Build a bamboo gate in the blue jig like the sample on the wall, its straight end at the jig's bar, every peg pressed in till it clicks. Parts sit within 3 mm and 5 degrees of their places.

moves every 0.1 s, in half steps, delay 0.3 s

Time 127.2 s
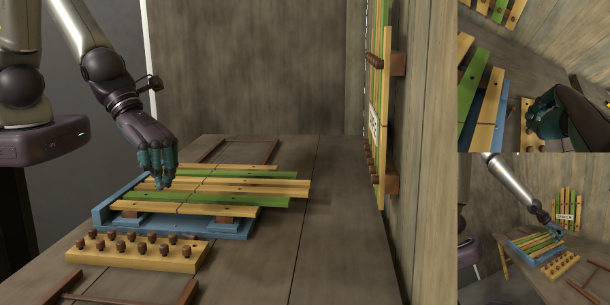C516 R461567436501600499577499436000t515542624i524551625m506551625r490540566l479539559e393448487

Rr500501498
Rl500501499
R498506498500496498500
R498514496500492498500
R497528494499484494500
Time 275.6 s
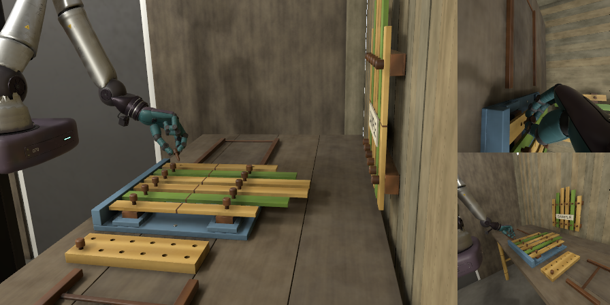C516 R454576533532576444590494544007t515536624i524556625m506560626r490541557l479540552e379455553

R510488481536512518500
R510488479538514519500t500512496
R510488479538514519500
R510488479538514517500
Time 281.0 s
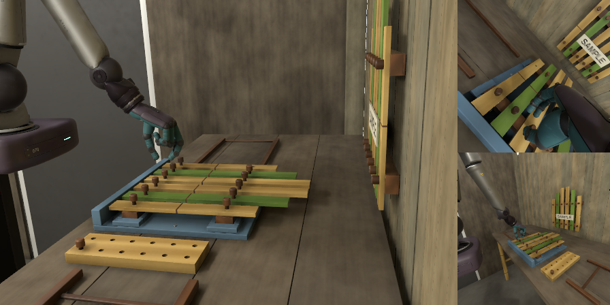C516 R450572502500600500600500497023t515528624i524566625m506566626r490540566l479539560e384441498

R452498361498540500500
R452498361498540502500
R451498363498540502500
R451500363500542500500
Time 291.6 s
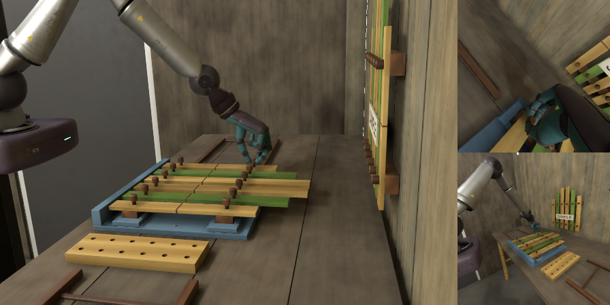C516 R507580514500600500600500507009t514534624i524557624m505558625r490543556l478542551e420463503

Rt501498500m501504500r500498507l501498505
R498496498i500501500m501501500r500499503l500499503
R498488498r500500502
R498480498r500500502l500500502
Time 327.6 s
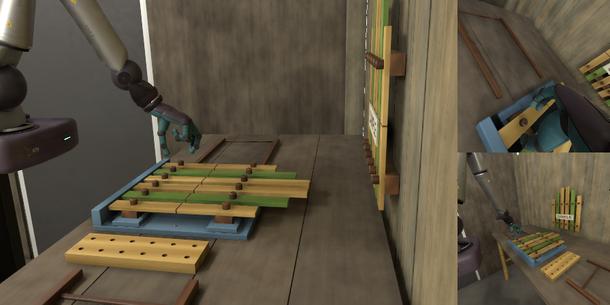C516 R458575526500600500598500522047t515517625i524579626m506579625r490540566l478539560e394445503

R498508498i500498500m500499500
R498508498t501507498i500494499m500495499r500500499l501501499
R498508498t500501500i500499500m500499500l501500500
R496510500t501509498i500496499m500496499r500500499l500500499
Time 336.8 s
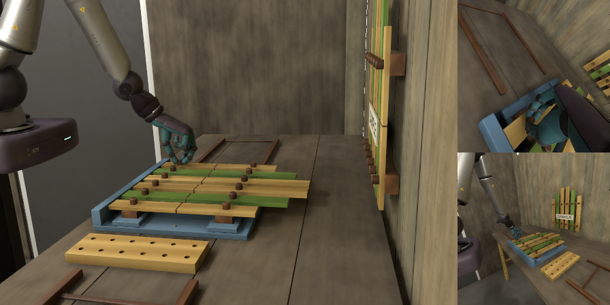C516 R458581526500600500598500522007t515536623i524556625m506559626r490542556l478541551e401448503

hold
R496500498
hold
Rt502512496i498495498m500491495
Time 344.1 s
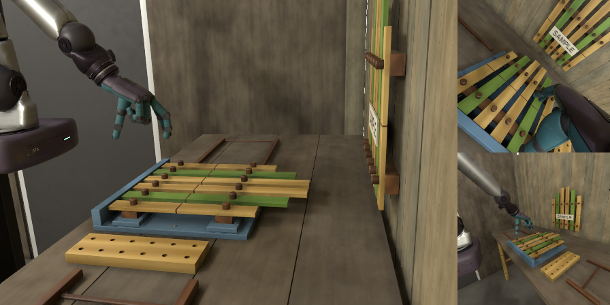C516 R443553482500600500599500488096t515488623i524606624m506606625r490541566l479539560e355438493

R480482445500512500500e442524429
R487486456498510500500e451526438
R491492471498508500500e467520458
R496496483e482512478
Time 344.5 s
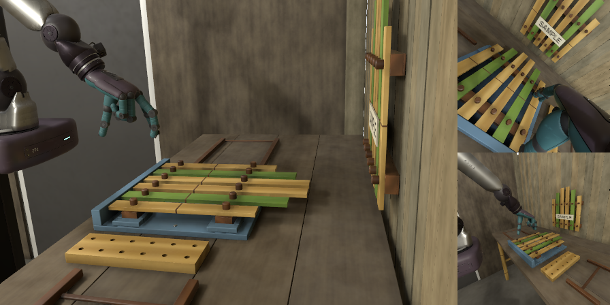C516 R439549471500600501598500479096t515488623i524606624m506606625r490541566l479539560e346440486

Re493504491
R498498498
hold
hold
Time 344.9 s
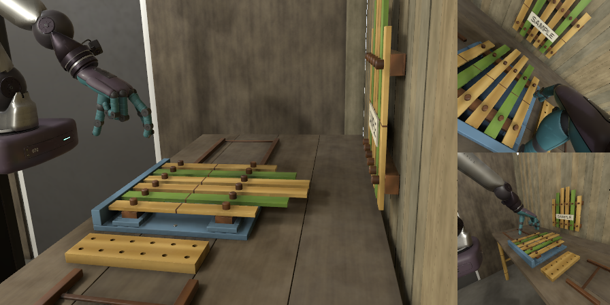C516 R437548466501600500597500475096t515488623i524606624m506606625r490541566l479539560e339444478

hold
hold
hold
hold
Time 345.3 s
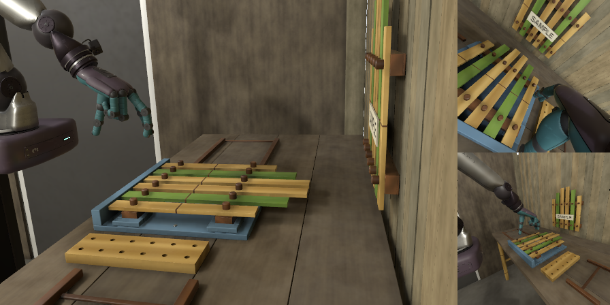C516 R437547466500600500597500475096t515488623i524606624m506606625r490541566l479539560e339444477

hold
hold
hold
hold
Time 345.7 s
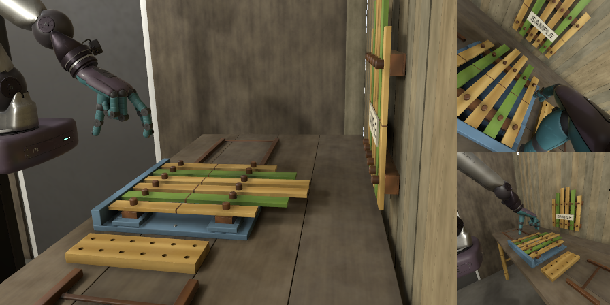C516 R437547466500600500597500475096t515488623i524606624m506606625r490541566l479539560e339444477

hold
hold
hold
hold
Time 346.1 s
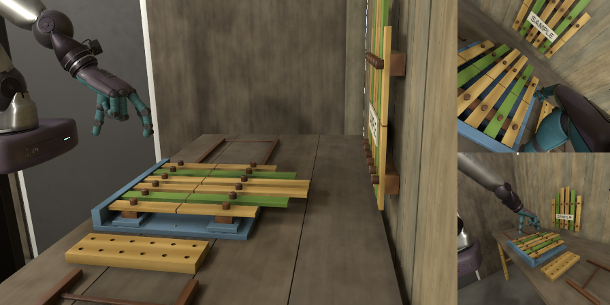C516 R437547466500600500597500475096t515488623i524606624m506606625r490541566l479539560e339444477

done
